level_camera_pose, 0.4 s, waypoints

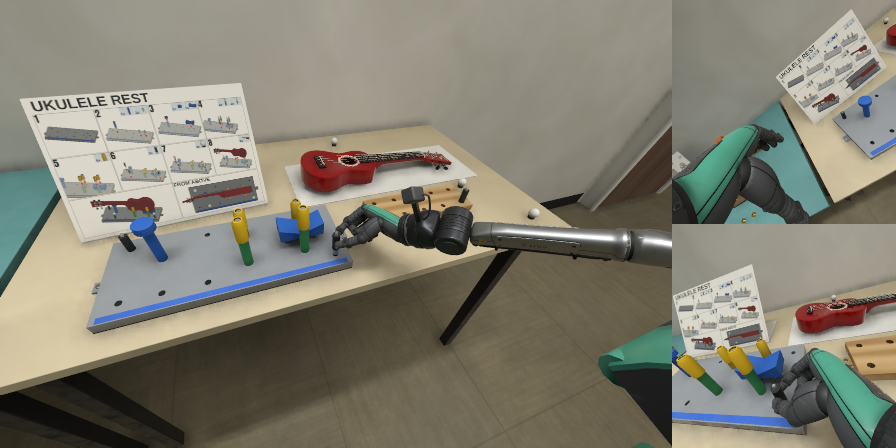R 25 406 390, -79 59 -15, -18 0 98, 4, tips 15 33 124, 15 60 126, 7 44 66, -10 42 58, -22 41 53. L -527 148 139, 1 100 0, 34 0 -94, 96, tips 15 12 123, 21 -106 124, 4 -106 125, -13 -107 122, -28 -104 102. Base. Head -20 36. Camera 473, 3 68 73, 100 -4 0
R506602348421559485482500598004t500500500i500500500m500500500r500500500l500500500 L368537285501600500534500406096t500500500i500500500m500500500r500500500l500500500 B500500500 E500500

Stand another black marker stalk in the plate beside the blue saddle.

R506603348420558485482501598000t501507499i501493498r500501499 L368537285500600500534500406096
